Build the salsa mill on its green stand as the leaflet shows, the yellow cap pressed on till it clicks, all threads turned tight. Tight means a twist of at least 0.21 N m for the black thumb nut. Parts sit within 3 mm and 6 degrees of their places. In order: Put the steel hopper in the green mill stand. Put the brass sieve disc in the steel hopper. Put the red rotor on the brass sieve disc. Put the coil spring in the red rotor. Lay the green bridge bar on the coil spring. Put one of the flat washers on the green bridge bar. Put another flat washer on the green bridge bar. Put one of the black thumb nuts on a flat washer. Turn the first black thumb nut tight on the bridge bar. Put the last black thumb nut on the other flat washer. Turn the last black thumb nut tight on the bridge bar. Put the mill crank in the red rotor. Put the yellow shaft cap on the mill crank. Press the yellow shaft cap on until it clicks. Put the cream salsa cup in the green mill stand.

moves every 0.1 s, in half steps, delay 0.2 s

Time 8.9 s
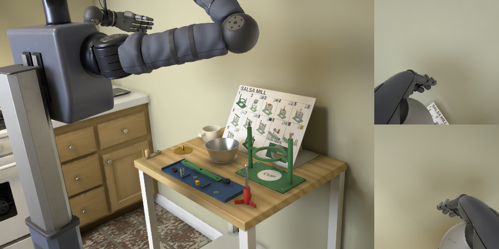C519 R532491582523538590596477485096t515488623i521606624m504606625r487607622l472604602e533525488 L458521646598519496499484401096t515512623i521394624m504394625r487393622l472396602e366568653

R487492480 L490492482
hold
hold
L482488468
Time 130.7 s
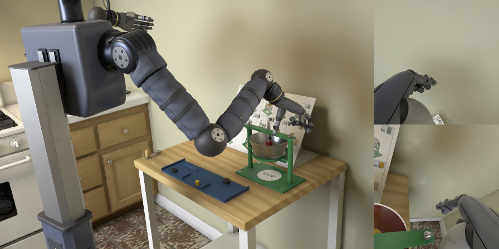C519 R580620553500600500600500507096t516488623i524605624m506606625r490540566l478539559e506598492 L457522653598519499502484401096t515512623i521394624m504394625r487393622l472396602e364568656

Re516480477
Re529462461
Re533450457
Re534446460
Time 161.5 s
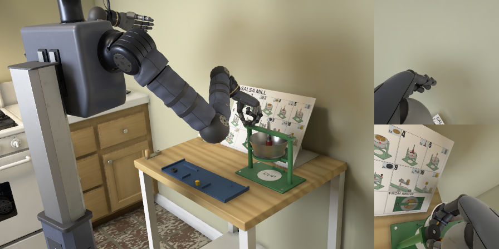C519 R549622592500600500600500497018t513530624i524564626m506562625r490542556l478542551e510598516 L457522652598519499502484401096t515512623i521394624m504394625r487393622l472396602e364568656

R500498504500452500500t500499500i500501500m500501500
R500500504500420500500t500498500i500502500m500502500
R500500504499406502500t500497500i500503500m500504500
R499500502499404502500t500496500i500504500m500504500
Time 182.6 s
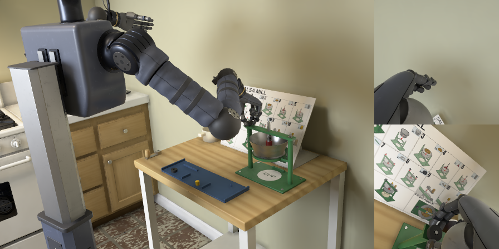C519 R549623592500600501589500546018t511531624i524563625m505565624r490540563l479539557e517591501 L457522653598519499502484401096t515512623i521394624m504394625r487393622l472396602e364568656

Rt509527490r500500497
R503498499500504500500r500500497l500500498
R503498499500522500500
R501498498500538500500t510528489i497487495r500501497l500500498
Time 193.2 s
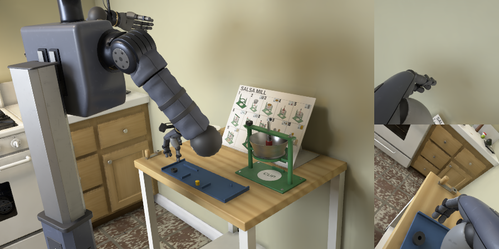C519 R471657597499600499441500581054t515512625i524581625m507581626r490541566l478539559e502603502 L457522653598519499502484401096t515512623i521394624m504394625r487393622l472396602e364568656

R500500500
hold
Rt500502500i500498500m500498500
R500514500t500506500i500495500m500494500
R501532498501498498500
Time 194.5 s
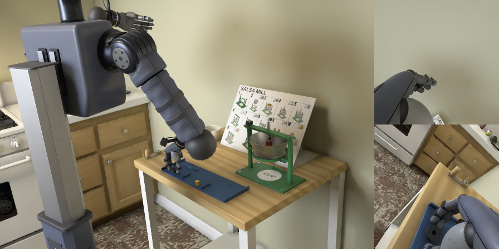C519 R471669597500600500441500580029t515523625i524569625m507566626r490541566l478539559e499605502 L457522653598519499502484401096t515512623i521394624m504394625r487393622l472396602e364568656

Rt500505500i500495500m500494500
Rt500501500i500495500m500499500
Ri500495500
Rt500507498i499498499m499496498
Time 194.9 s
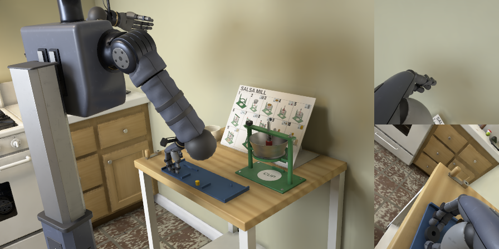C519 R470669597500600500441500580022t515526625i524564626m507562626r490541566l478539559e499605502 L457522653598519499502484401096t515512623i521394624m504394625r487393622l472396602e364568656

R501500498t501514496i499497498m499492497r500500498l501501498
R501486498t502516496i499496498r500500497
R503466499i499494498l501501497
R516452493t501514497i499493498m500492497r500500497
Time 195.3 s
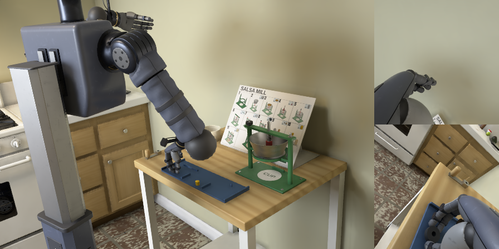C519 R471669596500600500441500580020t515527624i524563625m506561626r490541565l479539558e500605502 L457522653598519499502484401096t515512623i521394624m504394625r487393622l472396602e364568656

R534446486r500500497l500500498
R556444478r500500497l500500498
R573444472502502501500t501516496i499492498r500500497l500500498
R581446468t501517495m500491496r500500497l500501498
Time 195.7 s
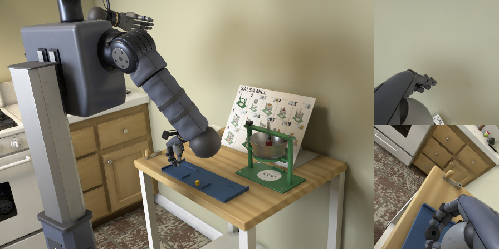C519 R478657594501600500441500581020t515527625i524563625m506560626r490541561l479540555e506600498 L457522653598519499502484401096t515512623i521394624m504394625r487393622l472396602e364568656

R584446467t501518495i498491498l500501498
R585448465r500501497l500501498
R586450466l500501498
R586452466500502500500
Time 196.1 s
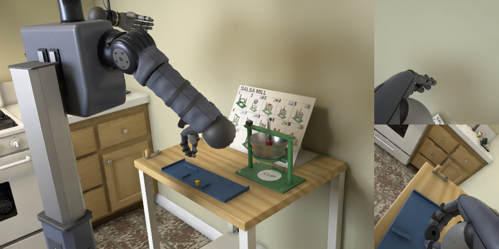C519 R496645586500600501441499581019t515528625i524563626m507561626r490541558l479541553e516588490 L457522653598519499502484401096t515512623i521394624m504394625r487393622l472396602e364568656

R586454466r499501499
R588456465
R589456466
R589456466498502499500
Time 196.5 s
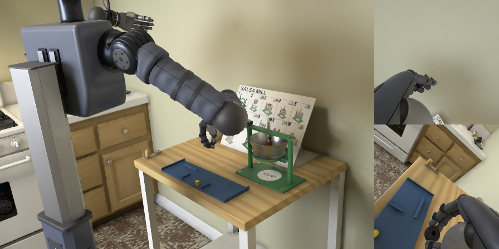C519 R515634579500600501442499581019t515528625i524563626m507561626r490542557l478542551e522577483 L457522653598519499502484401096t515512623i521394624m504394625r487393622l472396602e364568656

R588458465
R588460465
R589460466
R590460464
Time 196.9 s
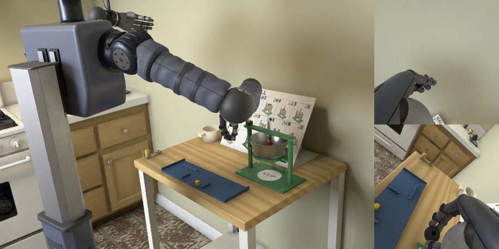C519 R535625571500600501443500582019t515528625i524563626m507561626r490542556l478542551e525568479 L457522653598519499502484401096t515512623i521394624m504394625r487393622l472396602e364568656

R590460464499502502500
R590464464
R592466465
R586470466
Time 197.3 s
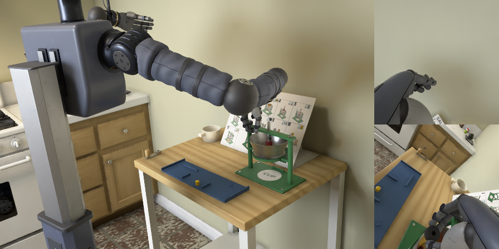C519 R552617564499600501443499582019t515528625i524563626m507561626r490542556l478542551e528564481 L457522653598519499502484401096t515512623i521394624m504394625r487393622l472396602e364568656

R581476468499502497500
R571486473
R559494477
R541508483
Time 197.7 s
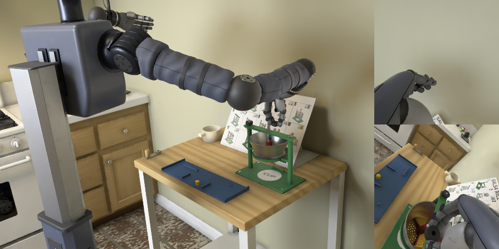C519 R571611557500600501444499583019t515528625i524563626m507560626r490542556l478542551e530564487 L457522653598519499502484401096t515512623i521394624m504394625r487393622l472396602e364568656

R523522489
R510528495
R503524499500500500500
R500514500
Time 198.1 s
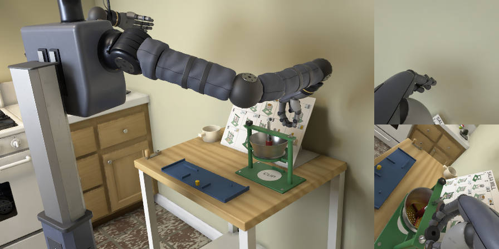C519 R579614553500600500444500583019t515528625i524563626m507561626r490542556l478542551e531565492 L457522653598519499502484401096t515512623i521394624m504394625r487393622l472396602e364568656

hold
R500500500t503518495i499491497m499491496r500501499
hold
hold
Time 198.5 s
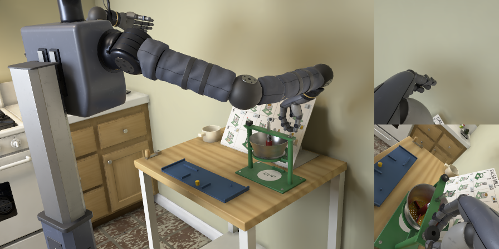C519 R579617553500600501444500583019t515528625i524563626m507560626r490542556l478542551e531566492 L457522653598519499502484401096t515512623i521394624m504394625r487393622l472396602e364568656

R499504502499500502500
R500508504500500504500
R501512503
R502514501
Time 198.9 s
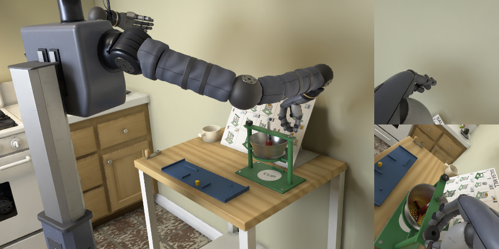C519 R579618554498600500444499583019t515528625i524563626m507560626r490543556l478542551e531566494 L457522653598519499502484401096t515512623i521394624m504394625r487393622l472396602e364568656

R500514500
R498514499
R498510499
hold
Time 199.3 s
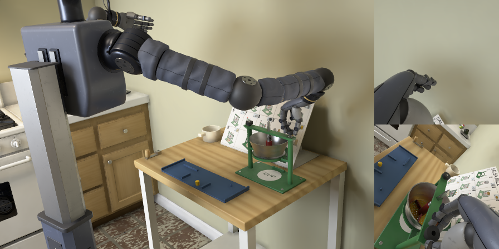C519 R579621554498600500444499583019t515528625i524563626m507560626r490543556l478542551e531567495 L457522653598519499502484401096t515512623i521394624m504394625r487393622l472396602e364568656

hold
R501504498500544500500
R502504497498586499500t502521494i498490497
R501502494498598499500e472466393
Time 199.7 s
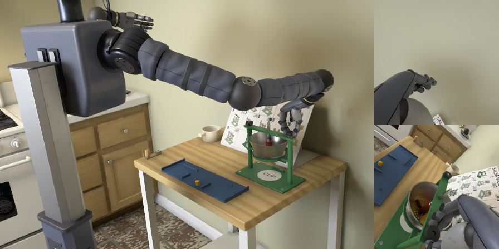C519 R580621554498600500455499589019t515528625i524562625m507560625r490543556l478542551e530567490 L457522653598519499502484401096t515512623i521394624m504394625r487393622l472396602e364568656

R501502494501596498500i498490496
R499502497501584498500i498489496m499490496
R498502499500570500500
R498502499500564500500
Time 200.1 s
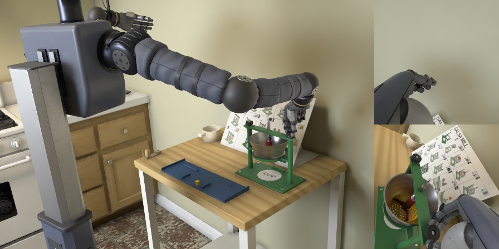C519 R580621553500600500516500599018t514529624i524563625m507561626r490543556l478542551e525558472 L457522653598519499502484401096t515512623i521394624m504394625r487393622l472396602e364568656

R498502499501562498500
R498502499500562500500
R498502499502562501500
R497504501500566500500e493532503
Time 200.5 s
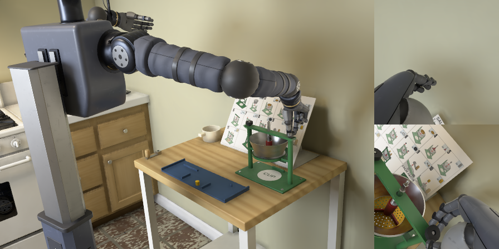C519 R580621553500600500564500577018t514529624i524563625m506561626r490543556l478542551e525550468 L457522653598519499502484401096t515512623i521394624m504394625r487393622l472396602e364568656

R496502500500582500500
R497502498500598500500
R497502501497604501500
R497502501497606501500
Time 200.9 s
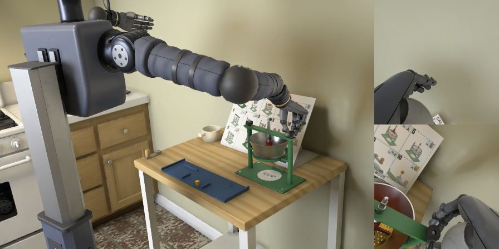C519 R579621553500600501596499527018t514529624i524563625m506561626r490543556l478542551e524561472 L457522653598519499502484401096t515512623i521394624m504394625r487393622l472396602e364568656

R497502501499606502500t505519494i498488496
R496502502499600502500
R498502503499580502500
R497502505499556502500
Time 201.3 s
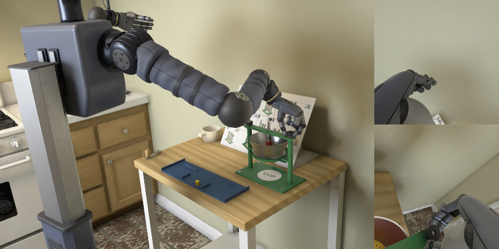C519 R579621553501600501588500452018t514529624i524563625m506560626r490543556l478542551e523580491 L457522653598519499502484401096t515512623i521394624m504394625r487393622l472396602e364568656

R498502503499530502500
R498502503
hold
hold
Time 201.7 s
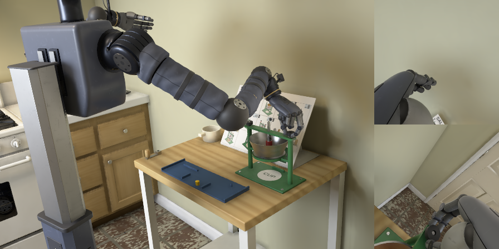C519 R579621553501600500572500430018t514529624i524563625m506560626r490543556l478542551e523583500 L457522653598519499502484401096t515512623i521394624m504394625r487393622l472396602e364568656

R498502503499494502500t503514496i498492497m500493497
R498502503499482502500t501504499i499498499m500498499
R501502503501446503500t500499500i500501500m500501500e505474442
R501502503501410503500t500498500i500502500m500502500
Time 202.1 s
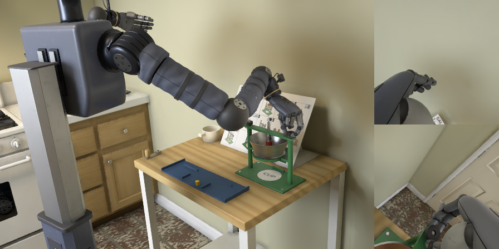C519 R579621553501600500574499433019t515528624i524563625m506561626r490543556l478542551e523583498 L457522653598519499502484401096t515512623i521394624m504394625r487393622l472396602e364568656

R499502502501394503500t500497500i501503500m500503500
R500502500502394501500t500496500i500504500m500505500r500500501
R499500502502394501500i500505500m500509500r500497503l500500503
R498498503502396501500t500498500i499503500r500498506l500499504e507398436
